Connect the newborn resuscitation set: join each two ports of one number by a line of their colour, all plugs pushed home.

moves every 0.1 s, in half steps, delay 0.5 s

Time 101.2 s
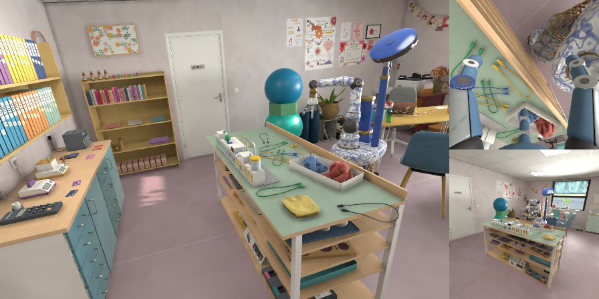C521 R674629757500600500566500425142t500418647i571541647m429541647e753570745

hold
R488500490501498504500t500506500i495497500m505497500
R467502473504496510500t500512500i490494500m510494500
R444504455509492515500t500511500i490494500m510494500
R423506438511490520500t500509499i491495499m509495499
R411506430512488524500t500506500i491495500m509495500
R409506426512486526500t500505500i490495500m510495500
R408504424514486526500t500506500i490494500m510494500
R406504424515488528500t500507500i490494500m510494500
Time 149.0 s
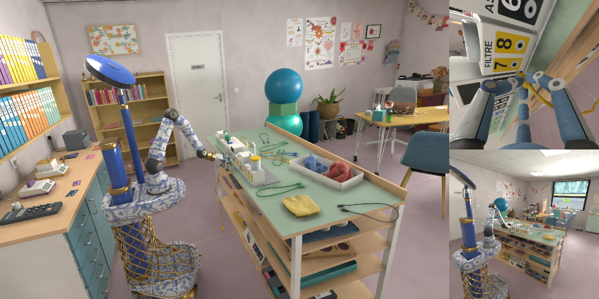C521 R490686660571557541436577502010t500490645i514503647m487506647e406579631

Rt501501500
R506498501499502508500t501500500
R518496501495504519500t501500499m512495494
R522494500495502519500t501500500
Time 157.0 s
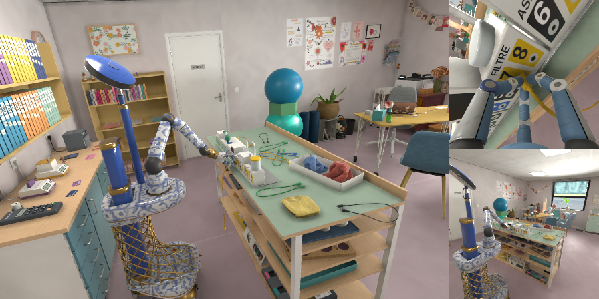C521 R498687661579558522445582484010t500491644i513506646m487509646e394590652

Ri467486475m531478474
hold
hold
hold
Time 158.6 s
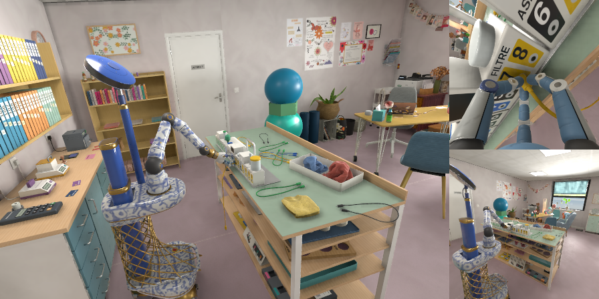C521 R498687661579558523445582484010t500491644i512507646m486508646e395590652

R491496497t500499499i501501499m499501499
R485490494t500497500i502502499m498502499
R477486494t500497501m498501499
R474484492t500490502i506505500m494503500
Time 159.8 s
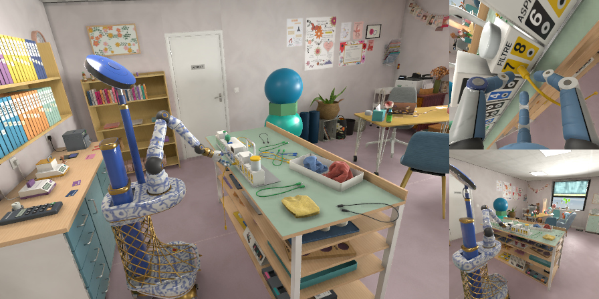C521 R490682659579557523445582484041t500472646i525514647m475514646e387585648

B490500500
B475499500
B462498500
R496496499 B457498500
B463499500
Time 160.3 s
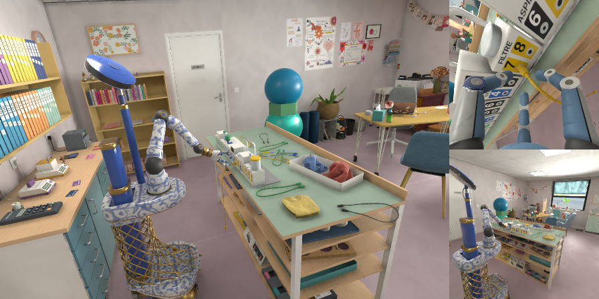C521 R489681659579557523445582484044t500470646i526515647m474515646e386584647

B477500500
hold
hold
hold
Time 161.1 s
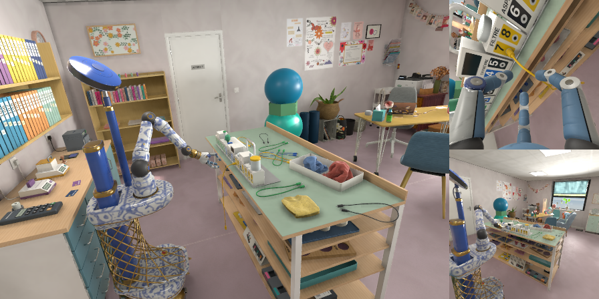C521 R469681652579557523445582484044t500470646i526515647m474515646e366584641

R470500489505504503500
R476546492511510508500
R493596497518516513500
R502622498521518517500
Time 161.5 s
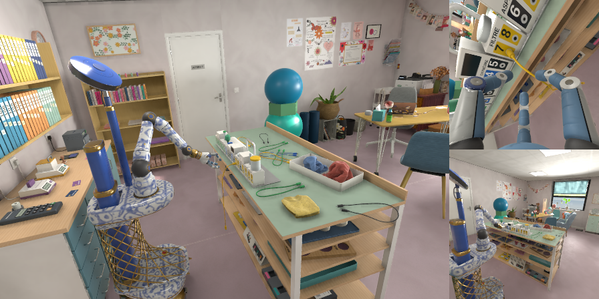C521 R470681653579557523445582484044t500470646i526515647m474515646e366584641

R499624496521518519500
R498622498521518519500
R498624500521520517500
R500624498521520517500e569586525
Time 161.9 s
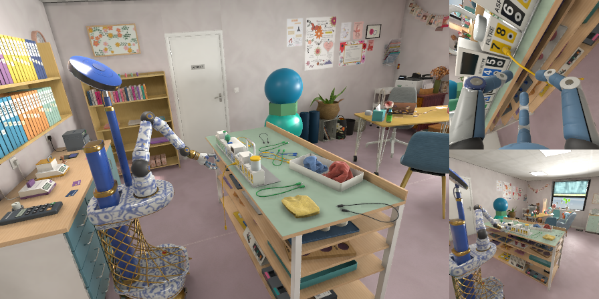C521 R465685651578559522442581490044t500470646i526515647m474515646e365584642

R500624498521520517500e571584513
R500624498519520517500
R502622500519520517500
R502620500519522517500
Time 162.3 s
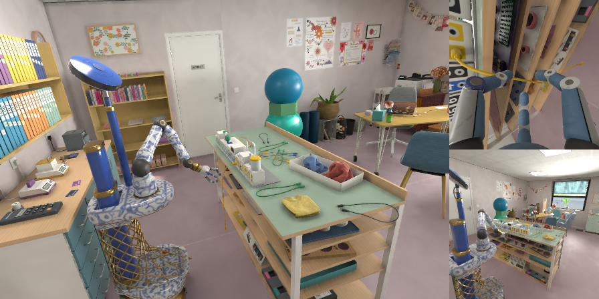C521 R465712651573565521433573512044t500470646i526515647m474515646e380601653

R502622500519522517500
R502622500517522517500
R504622499517522515500e548592474
R504618501517522515500
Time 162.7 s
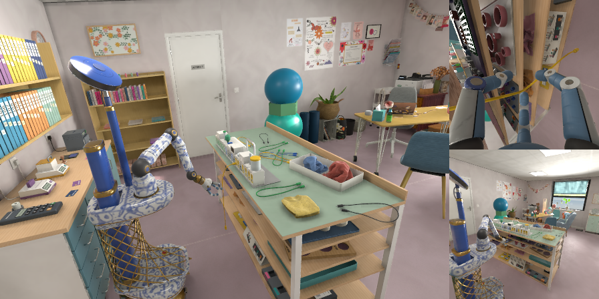C521 R465736650570569520429563532044t500470646i526515647m474515646e394621658

R504612501517522515500
R502588500512516512500
R500558500507510507500
R500528500505506503500
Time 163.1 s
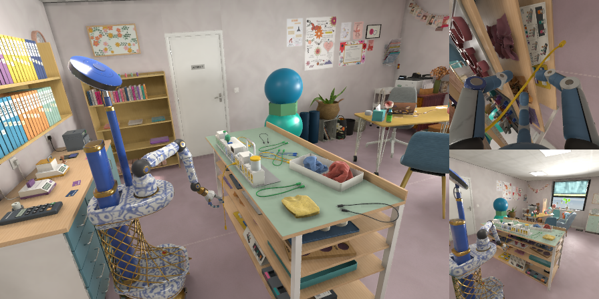C521 R465763650564575518429548552044t500470646i526515647m474515646e405642656

R500508500
R500500500
hold
R500500500
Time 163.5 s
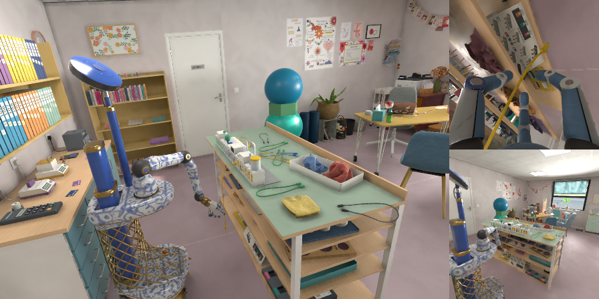C521 R466791651558579517436532570044t500470646i526515647m474515646e412662650

R500510500e503508495
R500526500e503524495
R500540500e500540498
R500546500e498546500
R500544498e500544500
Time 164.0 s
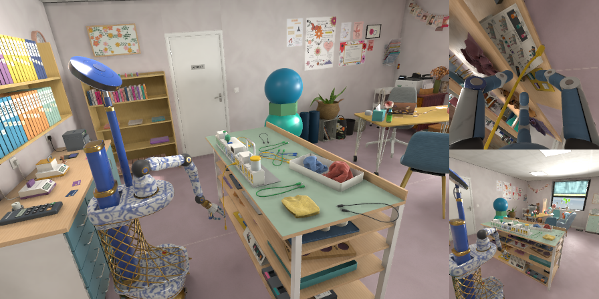C521 R466795651558580517438529573044t500470646i526515647m474515646e413665648

R500534498e502534502
R500516500e502516502
Re500504502
hold
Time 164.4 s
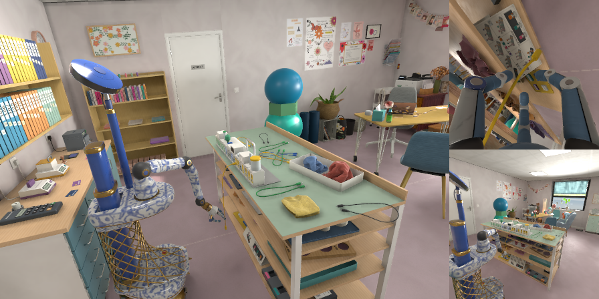C521 R466801651558580517438529573044t500470646i526515647m474515646e413671648

hold
R495512497492500501500
R491522493486500500500
R495530495484500499500
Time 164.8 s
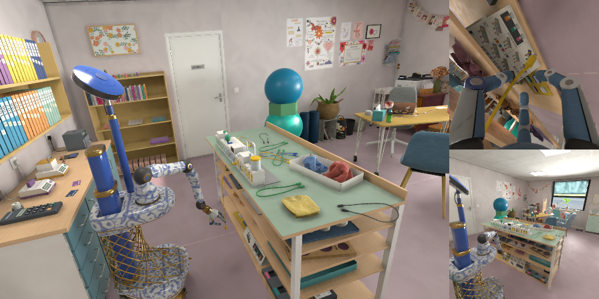C521 R466807651558580517438529572044t500470646i526515647m474515646e413678648

R501536494484500499500
R508534499488500500500
R512526500
R508514501
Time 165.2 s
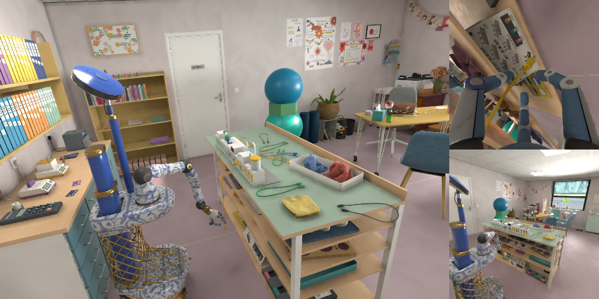C521 R466809650557581514438532571044t500470646i526515647m474515646e412679649

hold
hold
R508508501t500502500i497499500m502499500
R514518502t500507500i493496500m506497500
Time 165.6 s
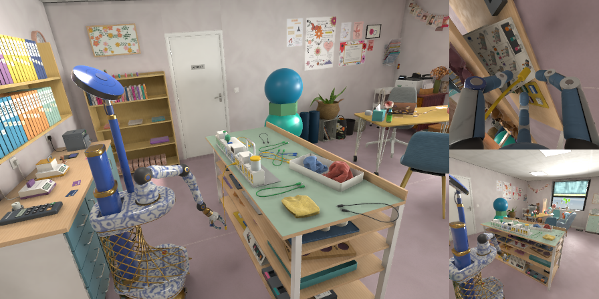C521 R466816649557582506437539568044t500470646i526515647m474515646e405687652

R517522503498500500500t500511500i490494500m510494500
R512518502t500512500i489494500m510494500
R507510503t500512500i489494500m510494500
Rt500503500i498499499m503498500
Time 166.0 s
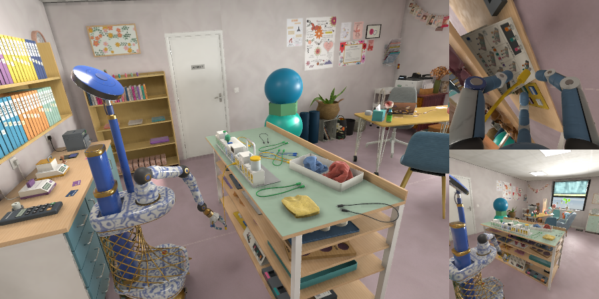C521 R467818649557582506438539568044t500470646i526515647m474515646e404689651

Rt500507496i490494494m510494494
Rt500516490i479487485m522487485
Rt500525484i470483476m531482475
Ri472484477
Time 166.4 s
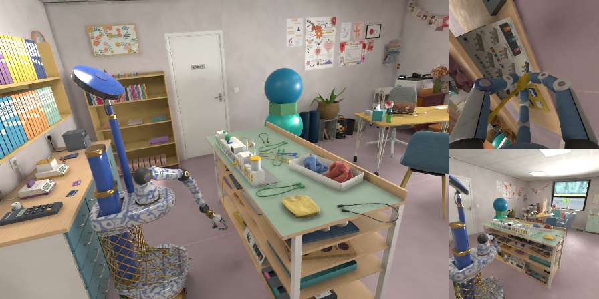C521 R470822649557582505438540567021t500482647i516509647m483510647e404695649

Rt500523486m529482477
Rt500517490i479488485m523485484
Rt500515492i481489487m520486486
hold
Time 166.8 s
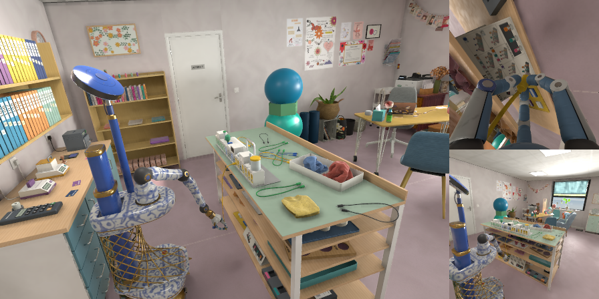C521 R471822649557582505438540567012t500486645i511506645m487508645e403696649

hold
R500494500
R500472500
R500446500500504502500
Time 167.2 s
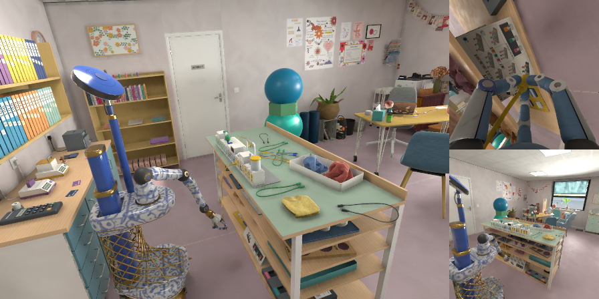C521 R471822649557582505438540567012t500486645i511506645m487508645e403696649

R498418498509516503500
R496398499517532503500t500518490i478488485m523484483e532386511
R494386499525546506500t500521488i476487482m526482480e529370503
R491384497532556507500t500523485i473485478m528481476
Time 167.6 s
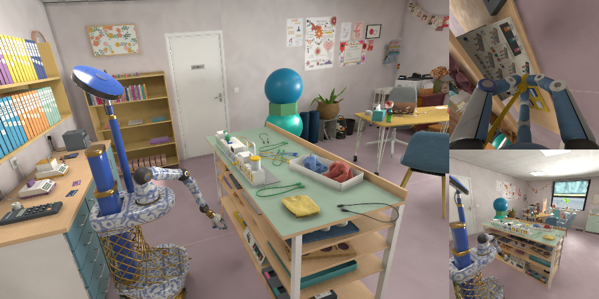C521 R471821649557582505438540567012t500486645i511506645m487508645e404695649

R491382497534562507500i473485479e514374488
R493382497534562507500m528481477e509376478
R493384495535562504500t500522486e507378466
R494384491537560504500e503384457
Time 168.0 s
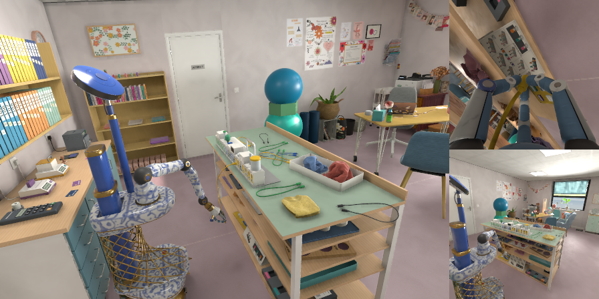C521 R470802650556583503449532580012t500486645i511506645m487508645e408676652

R496384487539558502500e501386443
R499384482540558499500
R502384475544558499500
R505384471544556497500
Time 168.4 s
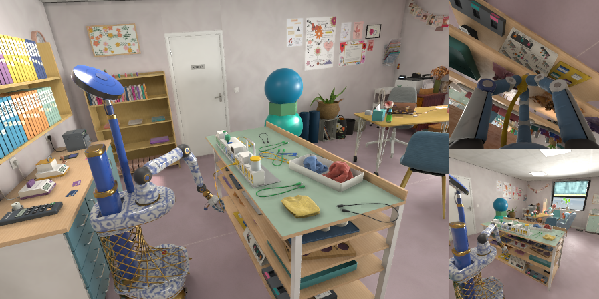C521 R468776650554584499489508599011t500487645i510506645m487508645e412648650

R508386464544554497500
R510386460546554496500
R511386458546552494500m528480476
R513388455545550493500
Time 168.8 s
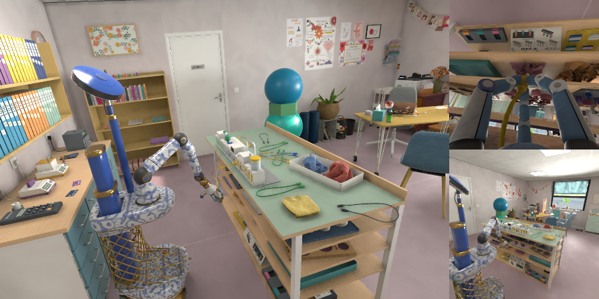C521 R467751647554584501532479592011t500487645i510506645m487508645e412623637

R515390453545548493500
R517388453545546493500t500523486i472484477m530483477
R521390454545544491500
R528392459547544488500
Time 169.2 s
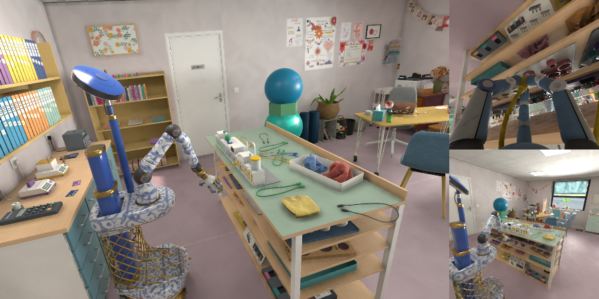C521 R468729640557582506560454566011t500487645i510506645m487508645e408602618

R543400467547542488500
R561412476546538486500
R574446496548534482500
R582480515547530478500e566524473
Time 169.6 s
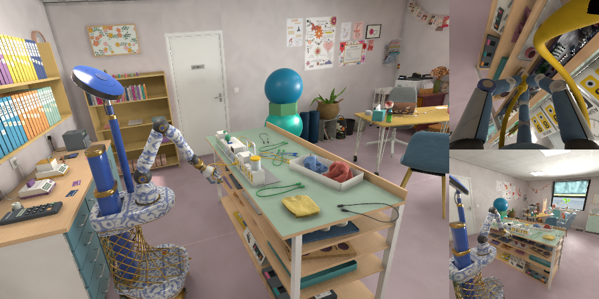C521 R472700629566574510573433515011t500487645i510506645m487508645e395587601

R579508523541524479500
R568526521533518480500
R545540517518510487500
R522546511
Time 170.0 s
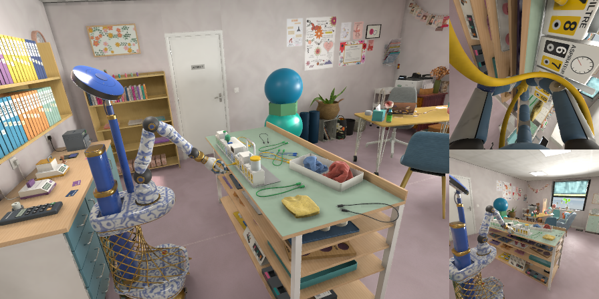C521 R483680623577563513563429469011t500487645i510506645m487508645e384582592

R507530505t500521488i474485480m527484480
R500510502t500516492i480488486m521487486
R498502500502500500500
hold
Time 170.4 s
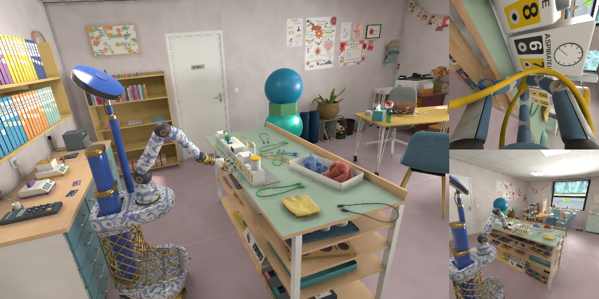C521 R500682627587548514546435440011t500487645i510506645m487508645e400589588

Rm522487486
hold
hold
hold
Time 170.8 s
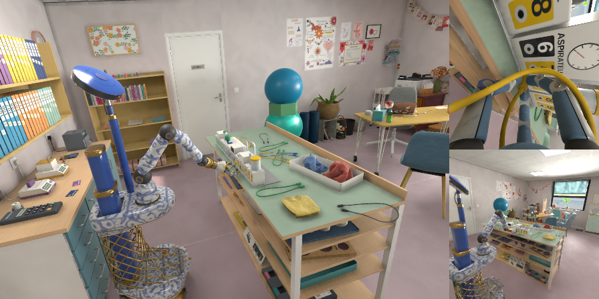C521 R501687628587546514545435439012t500486645i511506645m487508645e407594588

R500500502
hold
R500500500
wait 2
R502500498503494491500
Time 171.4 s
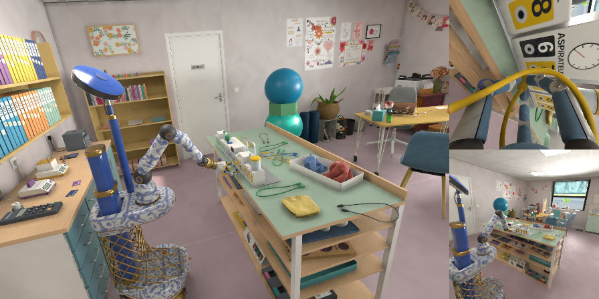C521 R501687628587546515545435439012t500486645i511506645m487508645e407594588

R502500498505488483500
R504498497507486481500
R502498500507486483500
R509500503504492489500
R513500504503496495500
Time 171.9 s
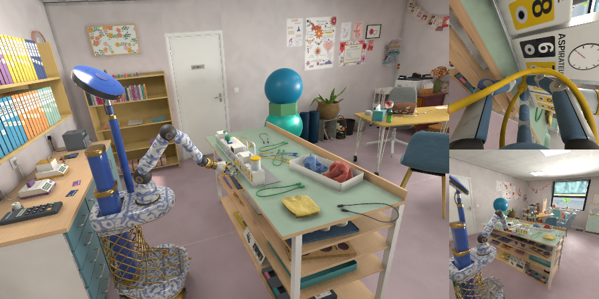C521 R501687628588546515545435439012t500486645i511506645m487508645e408594588

R515500506506500501500
R514498502513500504500
R512498502519500505500
R511498502526500508500
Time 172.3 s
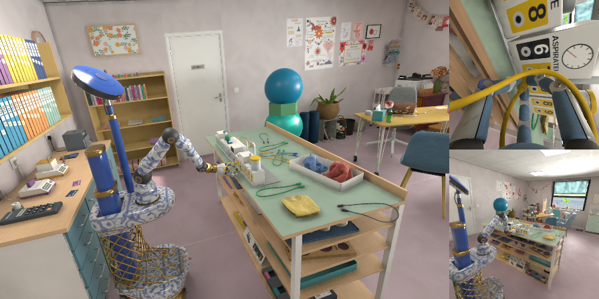C521 R502686628591534525542432440012t500486645i511506645m487508645e412598581

R511498502528500510500
R512496502530500509500t500518490i478487484m524486484
R512498502543500513500t500521488i476485481m527484481
R514500502553500516500t500523486i473484478m529483478
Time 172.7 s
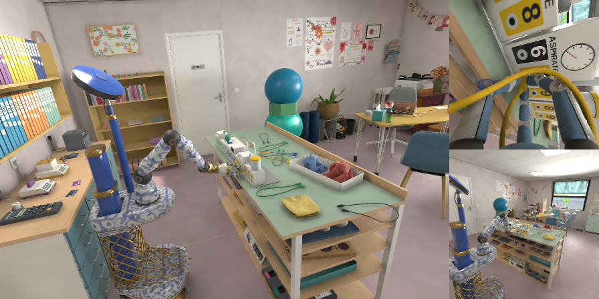C521 R505686629591532528542435436012t500486645i511506645m487508645e414600580

R512500500549498514500t500524485i472483476m531482476
R512500502534498509500
R511500506491500495500
R511500508448500482500
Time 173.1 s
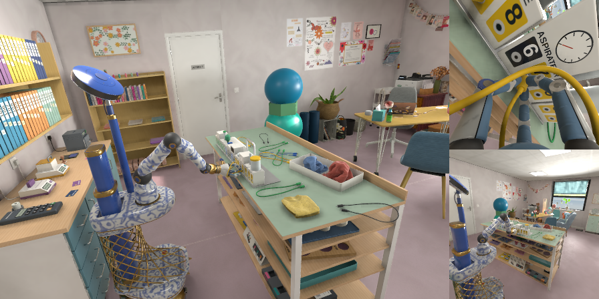C521 R508686629588531535546456423011t500486645i510506645m486508645e415603573

R510500511429500475500
R512500510427500476500
R510500509438500480500e496484574
R509500507457500485500e500494547
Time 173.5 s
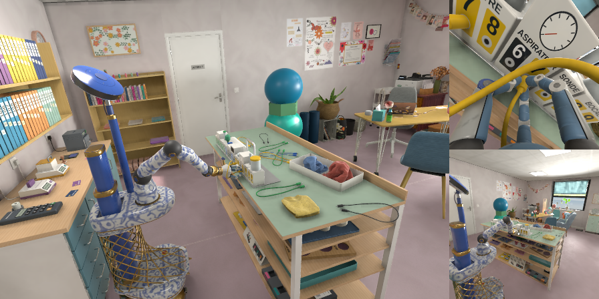C521 R509685629586528543548483414011t500486645i510506645m486508645e418610561

R509500503502500500500e506504497
R510500500549500514500e511518445
R512500498571500523500e515532417
R514502500573498522500e515544406
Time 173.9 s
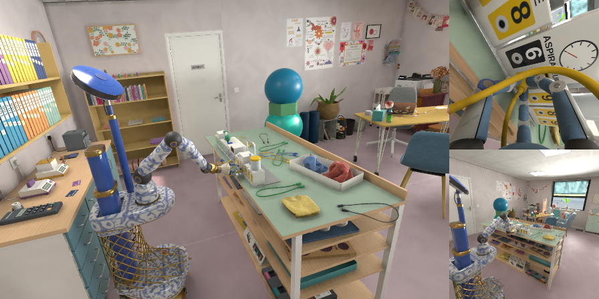C521 R509686630591531529542437434011t500487645i509507644m486507645e416603578

R514502500559498517500e515548420
R514502502536498510500e512538447
R513502506495500497500e507504505
R511502508459500484500
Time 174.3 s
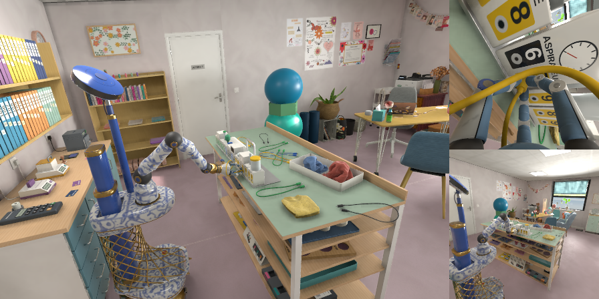C521 R509686630590530532544448427011t500487645i509506644m486508645e417603578

R511502508457500485500
R511502506470500491500
R513502504485500494500
R513502504
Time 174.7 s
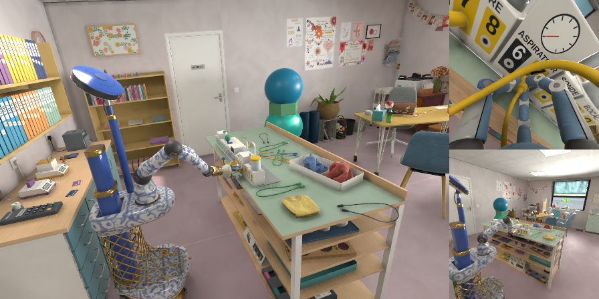C521 R510685630587526542548480415011t500486645i510505644m487507645e419610562

hold
hold
R506502501t500521487i477485480m529485480
R500502500t500509495i489492492m516493491
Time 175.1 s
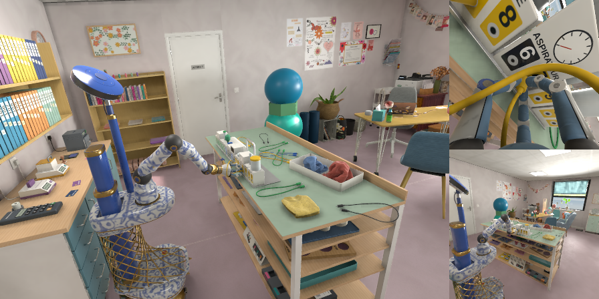C521 R510685630589529535545455423011t500487645i508507644m485507645e418605572

R500502500t500495500i506501500m500502499
R498502500t500490501i512505502m494505501
R496500499t500490502i513505502m494505502
R491498497t500492502m494504502
R483494493t500495501i503502501m498502501
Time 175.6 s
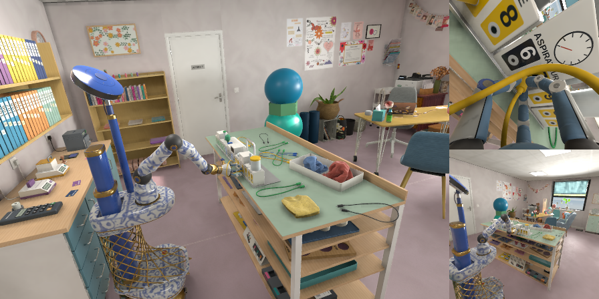C521 R510685630589529535545454423011t500486645i508507644m485506645e418605572

R474492490498500502500t500501500i498499500m502499500
R463492486496500511500t500505500i496498500m504498500
R451490484493500519500i496498500m504497500
R434486479489500530500t500505500i496498500m503498500
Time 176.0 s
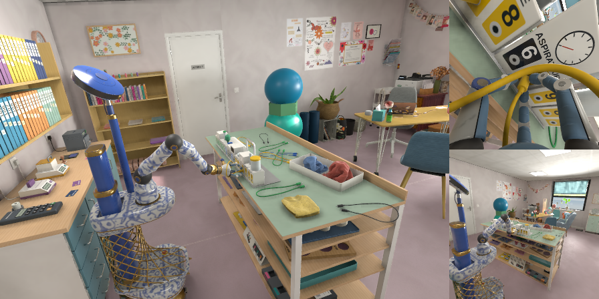C521 R509686630589528535545454423027t500478646i518510646m481511646e417605572

R421484475488500538500t500510496i488493494m512493494
R412480472487502543500t500519491i477487487m523485486
R403476467485502545500t500517491i478488486m523481483
R411472476485500543500t500507497i491495495m509492494
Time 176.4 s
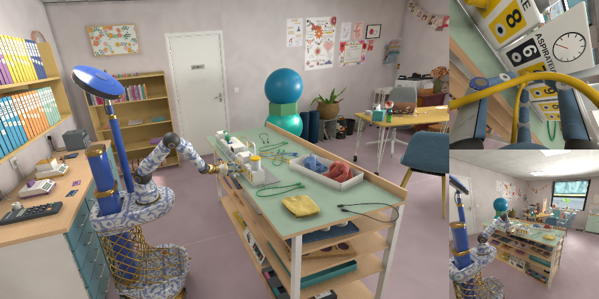C521 R504685629588532535546454424030t500476647i520511646m481511647e413601572

R424478482487500543500t500501501i496500500m504498499
R437480484490500536500t500499502i500501502m501500501
R454486489492500526500t500491504i512509506m490506505
R477492494494500515500i513510506
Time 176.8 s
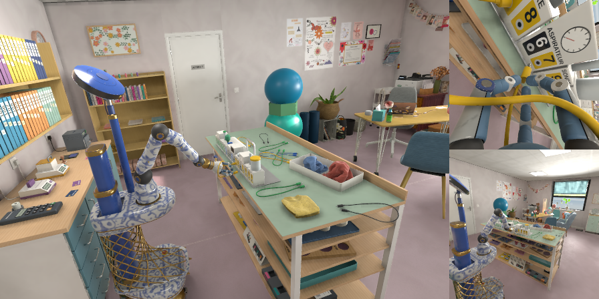C521 R492684626579552532556460428012t500485644i511506643m489511645e395587577

Ri513509505
Ri508505503
hold
Ri501500500
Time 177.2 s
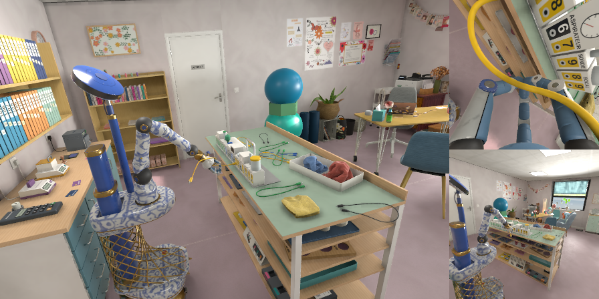C521 R471679620558578525567472431000t500490643i507502642m494504643e376579584

Ri499499499
Ri498498499
Ri497498499
Ri497497499
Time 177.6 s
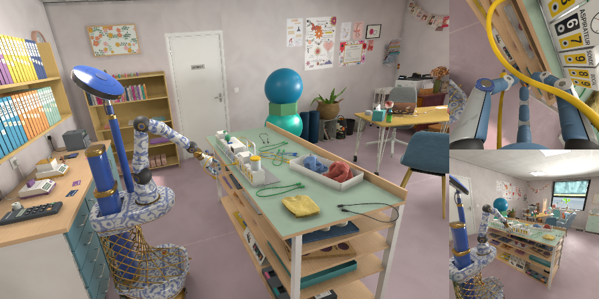C521 R468678619553582523569475432024t500482646i520513648m485509646e373578586

Ri497497499
Ri497498499
Ri497498499
hold
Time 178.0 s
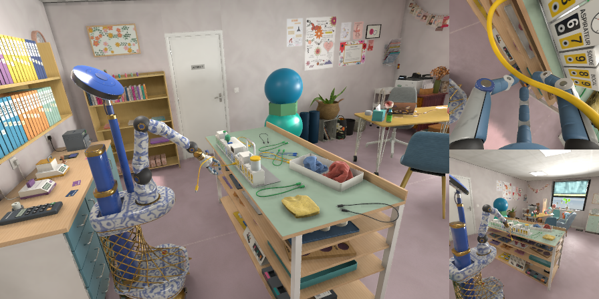C521 R468678619553582523569475432024t500482647i521513648m484509647e373578586

Ri498499499
hold
hold
hold
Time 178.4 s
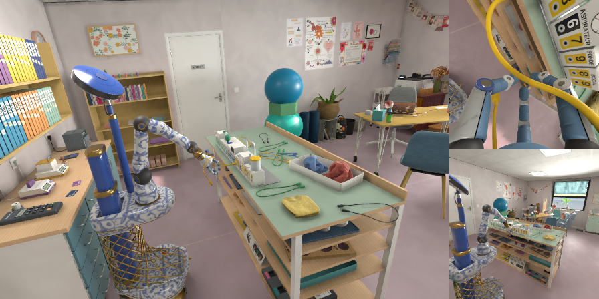C521 R468678619553582523569475432021t500482647i517510647m484509647e373578586

hold
Ri501500500
hold
hold
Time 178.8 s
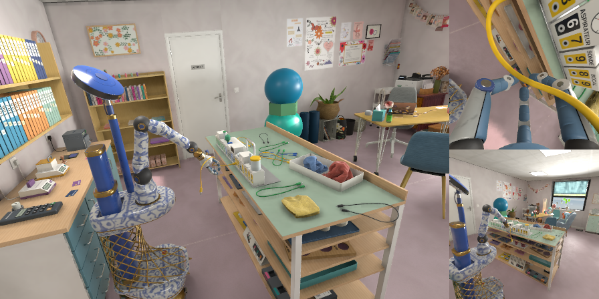C521 R468678619553582523569475432020t500482647i515509646m484509647e373578586

hold
hold
Ri500500501
hold
